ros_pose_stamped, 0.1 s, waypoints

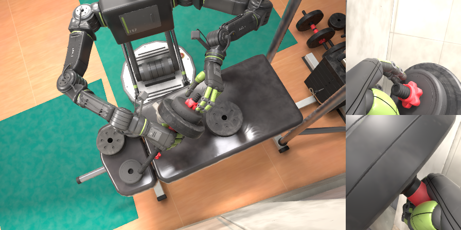R 649 41 308, 0 59 -81, 81 47 34, 0, tips 12 59 113, 21 40 69, 5 38 68, -9 32 66, -18 30 64. L 582 109 420, 43 -75 -49, -86 -20 -46, 75, tips 15 -2 124, 24 -92 125, 6 -92 125, -10 -40 66, -21 -39 59. Base. Camera 901 38 1268, -33 -1 -95, 26 96 -10
right_pose: {position: {x: 0.6495, y: 0.0408, z: 0.3080}, orientation: {x: -0.432, y: -0.847, z: -0.276, w: 0.143}}
right_gripper: {position: 0.0000}
right_thumb: {thumb_x: 0.0119, thumb_y: 0.0594, thumb_z: 0.1129}
right_index: {index_x: 0.0208, index_y: 0.0397, index_z: 0.0685}
right_middle: {middle_x: 0.0052, middle_y: 0.0381, middle_z: 0.0682}
right_ring: {ring_x: -0.0089, ring_y: 0.0322, ring_z: 0.0660}
right_little: {little_x: -0.0185, little_y: 0.0305, little_z: 0.0643}
left_pose: {position: {x: 0.5822, y: 0.1092, z: 0.4202}, orientation: {x: 0.600, y: -0.622, z: 0.488, w: 0.121}}
left_gripper: {position: 0.0751}
left_thumb: {thumb_x: 0.0146, thumb_y: -0.0017, thumb_z: 0.1243}
left_index: {index_x: 0.0237, index_y: -0.0920, index_z: 0.1252}
left_middle: {middle_x: 0.0060, middle_y: -0.0917, middle_z: 0.1253}
left_ring: {ring_x: -0.0102, ring_y: -0.0399, ring_z: 0.0659}
left_little: {little_x: -0.0213, little_y: -0.0393, little_z: 0.0593}
base: {forward: 0.0000, left: 0.0000, turn_left: 0.000}

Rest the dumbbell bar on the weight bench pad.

right_pose: {position: {x: 0.6487, y: 0.0395, z: 0.3153}, orientation: {x: -0.434, y: -0.844, z: -0.277, w: 0.151}}
right_thumb: {thumb_x: 0.0116, thumb_y: 0.0871, thumb_z: 0.0918}
right_index: {index_x: 0.0221, index_y: 0.0404, index_z: 0.0600}
right_middle: {middle_x: 0.0065, middle_y: 0.0395, middle_z: 0.0596}
right_ring: {ring_x: -0.0093, ring_y: 0.0333, ring_z: 0.0621}
right_little: {little_x: -0.0151, little_y: 0.0317, little_z: 0.0575}
left_pose: {position: {x: 0.5813, y: 0.1058, z: 0.4233}, orientation: {x: 0.668, y: -0.550, z: 0.469, w: 0.177}}
left_gripper: {position: 0.0741}
left_thumb: {thumb_x: 0.0148, thumb_y: -0.0014, thumb_z: 0.1243}
left_index: {index_x: 0.0244, index_y: -0.0921, index_z: 0.1257}
left_middle: {middle_x: 0.0061, middle_y: -0.0921, middle_z: 0.1252}
left_ring: {ring_x: -0.0103, ring_y: -0.0403, ring_z: 0.0658}
left_little: {little_x: -0.0211, little_y: -0.0394, little_z: 0.0593}
base: {forward: -0.0011, left: -0.0004, turn_left: -0.001}
